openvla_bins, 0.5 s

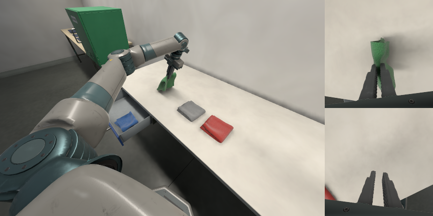R 592 176 335, 0 69 72, 6 72 -69, 18. L 45 -237 813, -20 49 85, 64 72 -27, 9. Base. Head 32 46. Camera 1367, 0 -69 -72

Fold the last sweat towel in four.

128 128 128 128 128 128 35 79 117 100 121 133 124 10 128 128 128 128 128
